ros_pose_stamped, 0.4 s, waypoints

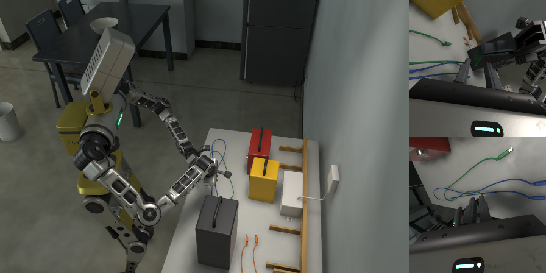R 500 -57 129, 18 44 -88, -7 -88 -46, 8. L 468 -32 104, 53 -84 -7, -49 -38 78, 32. Base. Camera 516 -1072 1274, -4 75 -66, 100 3 -3
right_pose: {position: {x: 0.4999, y: -0.0575, z: 0.1288}, orientation: {x: -0.967, y: 0.056, z: -0.079, w: 0.235}}
right_gripper: {position: 0.0081}
left_pose: {position: {x: 0.4682, y: -0.0316, z: 0.1036}, orientation: {x: 0.730, y: -0.038, z: 0.393, w: 0.557}}
left_gripper: {position: 0.0321}
base: {forward: 0.0000, left: 0.0000, turn_left: 0.000}

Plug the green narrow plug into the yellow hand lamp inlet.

right_pose: {position: {x: 0.4978, y: -0.0555, z: 0.1288}, orientation: {x: -0.967, y: 0.056, z: -0.074, w: 0.237}}
right_gripper: {position: 0.0001}
left_pose: {position: {x: 0.4738, y: -0.0426, z: 0.1046}, orientation: {x: 0.729, y: -0.039, z: 0.393, w: 0.559}}
left_gripper: {position: 0.0320}
base: {forward: -0.0002, left: 0.0000, turn_left: 0.000}
